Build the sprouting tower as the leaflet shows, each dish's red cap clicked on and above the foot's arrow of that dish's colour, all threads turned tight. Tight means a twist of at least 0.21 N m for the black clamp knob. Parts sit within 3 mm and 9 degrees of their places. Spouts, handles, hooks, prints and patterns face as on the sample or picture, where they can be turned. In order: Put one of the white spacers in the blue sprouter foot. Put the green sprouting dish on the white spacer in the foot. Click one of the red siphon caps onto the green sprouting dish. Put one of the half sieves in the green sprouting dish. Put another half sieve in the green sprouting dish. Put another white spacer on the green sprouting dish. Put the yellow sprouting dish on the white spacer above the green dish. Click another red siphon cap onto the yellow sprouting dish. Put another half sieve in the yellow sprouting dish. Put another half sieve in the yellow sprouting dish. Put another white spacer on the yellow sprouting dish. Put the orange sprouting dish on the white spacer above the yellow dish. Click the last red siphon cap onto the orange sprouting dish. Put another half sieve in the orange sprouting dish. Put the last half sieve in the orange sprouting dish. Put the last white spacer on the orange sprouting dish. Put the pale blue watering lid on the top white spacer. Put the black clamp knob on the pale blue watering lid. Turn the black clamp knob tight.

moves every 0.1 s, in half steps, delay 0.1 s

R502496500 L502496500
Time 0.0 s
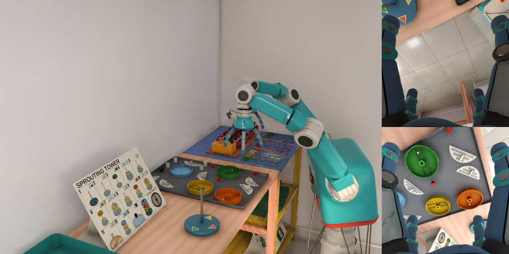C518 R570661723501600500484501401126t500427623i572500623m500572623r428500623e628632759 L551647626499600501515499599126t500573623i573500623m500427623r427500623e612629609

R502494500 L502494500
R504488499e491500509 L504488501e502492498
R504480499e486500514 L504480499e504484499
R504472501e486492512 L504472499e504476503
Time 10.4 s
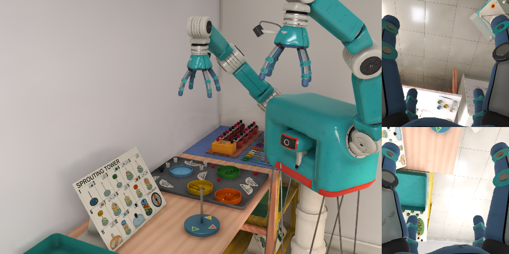C518 R504581584500600500540500408126t500427623i572500623m500572623r428500623e538561639 L555552498487599495460499592126t500573623i573500623m500427623r427500623e618544522

L506496503 B521502442
B516500457
R506496501 B511498473
L506496499500498500500
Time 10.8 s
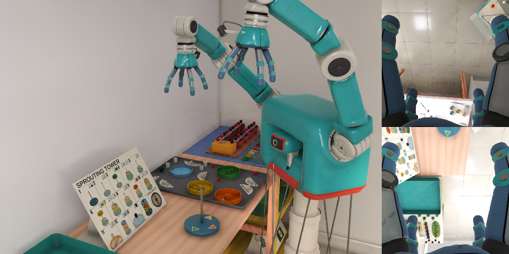C518 R494581595500600500528500404126t500427623i572500623m500572623r428500623e534561645 L533552503487599497472499596126t500573623i573500623m500427623r427500623e598544518

R507496497 L510496499
R508494499
L506496501
hold
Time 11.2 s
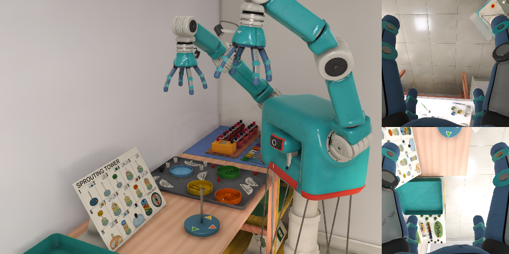C518 R494581596500600500527500404126t500427623i572500623m500572623r428500623e534561645 L533552504486599497473499596126t500573623i573500623m500427623r427500623e595544517

hold
hold
hold
R502504512t500505500i495500500m500495500r505500500 L518496501500500498500 B500500500
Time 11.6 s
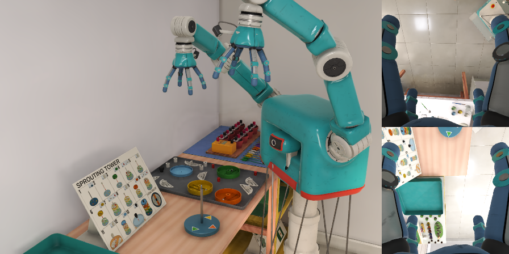C518 R494581596500600500527500404126t500427623i572500623m500572623r428500623e534561645 L532552503487599497473499596126t500573623i573500623m500427623r427500623e595544517

R498518526502500502500t500512500i488500500m500488500r512500500 L533498499501500496500
R495534550 L553500496501500494500
R499544563501500504500t500509499i490500499m500490499r510500499 L545500499
R501528545t500506500i490500500m500490500r510500500 L522498501
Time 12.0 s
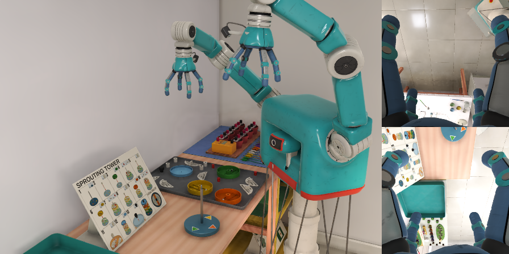C518 R493587603499600501527502404109t500439623i561500624m500561624r439500624e531560656 L540552502490599497473500596126t500573623i573500623m500427623r427500623e601542515

R502508516t500506500i489500500m500489500r511500500
Rt500506500i488500500m500488500r512500500
Rt500506500i489500500m500489500r511500500
Rt500507500i488500500m500488500r512500500
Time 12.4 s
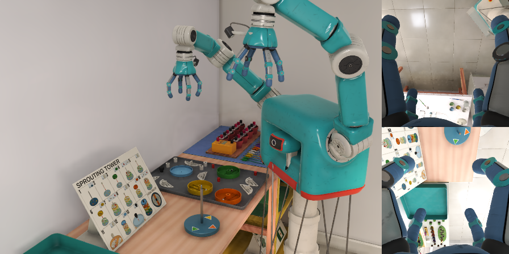C518 R493589606497600502527502404089t500446623i548500623m500548623r452500623e530559665 L540553502490599498473500596126t500573623i573500623m500427623r427500623e604542514

Rt500508500i488500500m500488500r512500500
R502496502t500509500i488500500m500488500r512500500 L504496503
R502494502t500509500i488500500m500488500r512500500 L504496501
R504494503t500511500i487500500m500487500r513500500 L504494503
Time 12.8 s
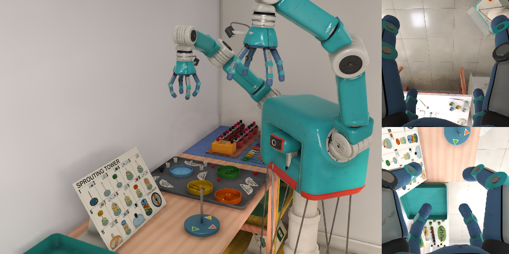C518 R493589607498600502527502404066t500456623i535500623m500535623r465500623e530559665 L541552503490599497473500596126t500573623i573500623m500427623r427500623e604542514

Rt500512500i489500500m500489500r511500500
Rt500512500i494500500m500494500r506500500
Rt500512500i496500500m500496500r504500500
Rt500505499i491500497m500491497r509500497
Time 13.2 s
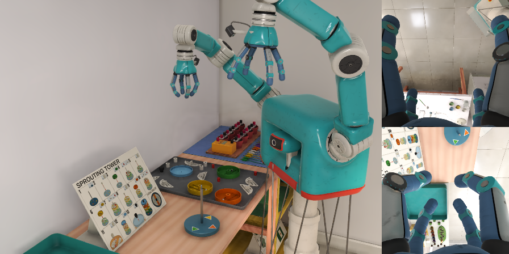C518 R493589607498600502527502404041t500470623i524500624m500524624r476500624e530559665 L541552503490599497473500596126t500573623i573500623m500427623r427500623e604542515

Rt500517492i473500485m500473485r527500485 L502498500
R502498502t500502500i502500500m500502500r498500500
R502506510
R505518523
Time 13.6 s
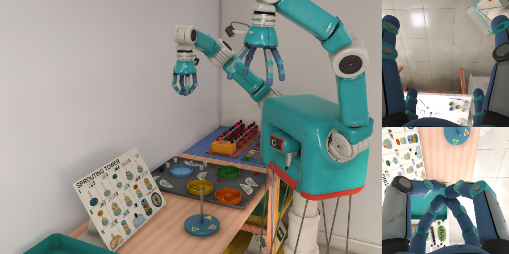C518 R493589607497600502527502404019t500481621i512500619m500512619r488500619e530559665 L541552503490599497473500596126t500573623i573500623m500427623r427500623e604542515

R506536543500502500500t500497501e497500560
R507552562e496504580
R511562574500502498500e496514592
R510568580500504498500i501500500r499500500e498520595
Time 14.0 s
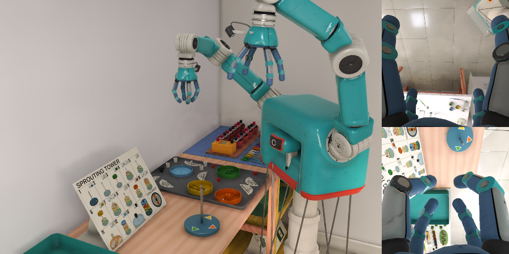C518 R494598618497600502526502404034t500476623i523500623m500523623r477500623e529560678 L541552503490599497473500596126t500573623i573500623m500427623r427500623e604542514

R510570580e503524591
R511570578500502500500e506528586
R511568578500502500500e510532582
R510568580500502498500e515532579
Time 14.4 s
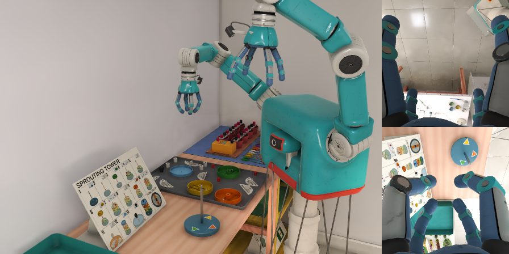C518 R496614635498600501524502403035t500476623i524500623m500524623r476500623e530565697 L541552503490599498473500596126t500573623i573500623m500427623r427500623e604542514

R510568580500502498500
R510570580500504498500
R510570580
R510568580500502500500
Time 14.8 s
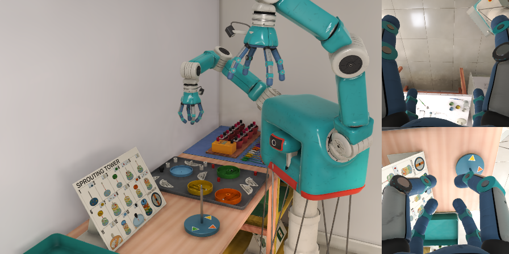C518 R499630653499600501522501402035t500476623i524500623m500524623r476500623e533572714 L541552503490599497473500596126t500573623i573500623m500427623r427500623e604542514

R510568580500502500500
R511568578500504500500
R511570578
R511570578500502500500
